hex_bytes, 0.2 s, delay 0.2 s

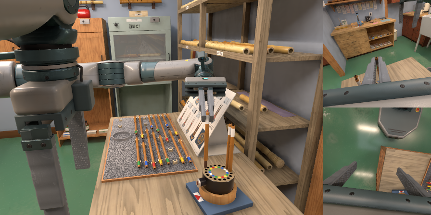R -139 212 277, 0 100 0, -14 0 99, 128. L 120 218 573, -11 38 -92, -99 0 12, 9. Base. Camera 489, -1 31 95, 100 3 0

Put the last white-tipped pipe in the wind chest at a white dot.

8008057FF800800800000800800800800800800FFF800800800
